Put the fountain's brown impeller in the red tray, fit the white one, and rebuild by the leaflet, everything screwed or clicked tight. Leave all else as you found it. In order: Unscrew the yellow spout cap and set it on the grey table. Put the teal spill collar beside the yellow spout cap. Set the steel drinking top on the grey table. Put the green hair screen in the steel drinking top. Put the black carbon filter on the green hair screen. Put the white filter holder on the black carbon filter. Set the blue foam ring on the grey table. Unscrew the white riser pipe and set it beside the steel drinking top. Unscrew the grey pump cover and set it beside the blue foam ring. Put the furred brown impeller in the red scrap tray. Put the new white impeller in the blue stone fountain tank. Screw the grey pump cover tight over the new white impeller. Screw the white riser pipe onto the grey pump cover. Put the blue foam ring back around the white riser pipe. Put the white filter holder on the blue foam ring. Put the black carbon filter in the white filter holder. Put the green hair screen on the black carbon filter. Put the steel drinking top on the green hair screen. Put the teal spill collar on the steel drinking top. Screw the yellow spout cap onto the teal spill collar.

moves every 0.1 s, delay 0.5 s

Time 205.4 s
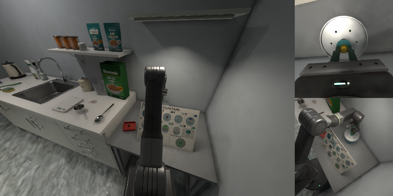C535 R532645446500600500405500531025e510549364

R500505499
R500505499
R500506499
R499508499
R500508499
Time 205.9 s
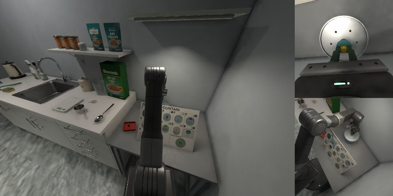C535 R532646446500600500405500531025e510549365

hold
hold
R500505499
R500502499
R500499499
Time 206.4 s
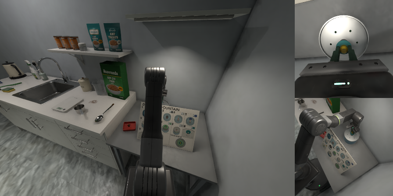C535 R532647447500600500405500531025e510550366

R500497499
hold
hold
R500498499
R500499499500501500517
hold
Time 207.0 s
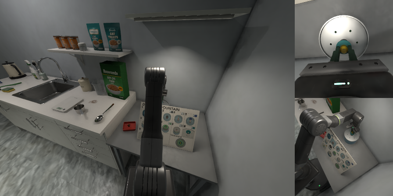C535 R532647446500600500405500531025e510550365

hold
hold
hold
hold
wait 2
R499489499
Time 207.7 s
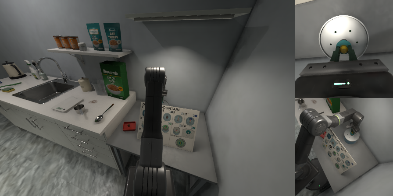C535 R532647447500600500405500532042e510550365

R499477497
R498466488
R496459477
R494461468
R493470464
R495480472
R497487482
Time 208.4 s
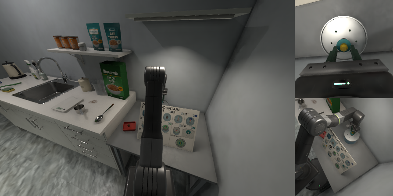C535 R532640446500600500405500532042e509545361

R499494492
hold
R500500499
hold
hold
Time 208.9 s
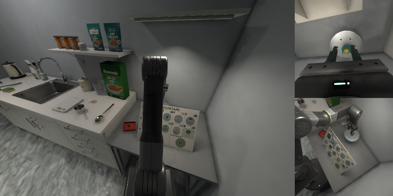C535 R529624430500600500405500532042e507532346

hold
hold
hold
hold
hold
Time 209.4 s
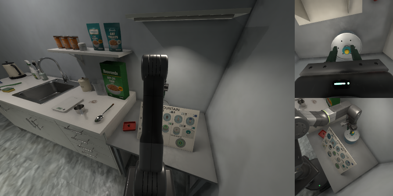C535 R529623429500600500405500532042e507532345

hold
hold
hold
hold
hold
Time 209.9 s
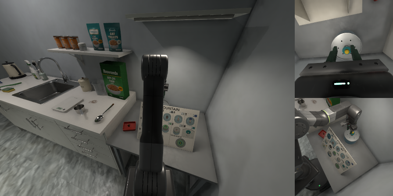C535 R529623429500600500405500532042e507532345

done
